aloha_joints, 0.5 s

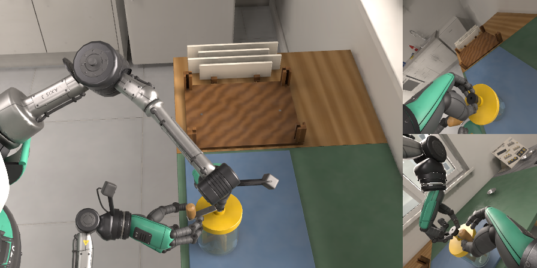R joints 42 4 -71 113 -42 -93 145, 485 119 177, 77 57 -29, 59 -81 -2, 34, tips 15 22 124, 24 71 125, 6 72 125, -10 40 66, -21 39 60. L joints 128 19 -122 84 98 -102 144, 551 153 181, 0 -2 -100, 0 -100 2, 22, tips 15 -28 124, 24 -65 126, 6 -64 125, -10 -40 62, -21 -40 55. Torso joints 193. Base. Camera 469 -512 1146, 4 67 -74, 100 -7 -1
[2.226, 0.328, -2.121, 1.458, 1.708, -1.786, 2.512, 0.22, 0.015, -0.028, 0.124, 0.024, -0.065, 0.126, 0.006, -0.064, 0.125, -0.010, -0.040, 0.062, -0.021, -0.040, 0.055, 0.734, 0.064, -1.242, 1.967, -0.725, -1.625, 2.524, 0.36, 0.015, 0.022, 0.124, 0.024, 0.071, 0.125, 0.006, 0.072, 0.125, -0.010, 0.040, 0.066, -0.021, 0.039, 0.060, 0.193, 0.000, 0.000, 0.000]

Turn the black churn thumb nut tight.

[2.363, 0.666, -2.162, 1.929, 1.292, -1.298, 1.755, 0.07, 0.017, -0.048, 0.118, 0.022, -0.055, 0.123, 0.006, -0.055, 0.122, -0.010, -0.041, 0.058, -0.021, -0.040, 0.053, 0.734, 0.064, -1.242, 1.967, -0.725, -1.626, 2.523, 0.35, 0.014, 0.023, 0.125, 0.024, 0.072, 0.125, 0.006, 0.072, 0.125, -0.010, 0.040, 0.066, -0.021, 0.039, 0.060, 0.193, 0.000, 0.000, 0.000]
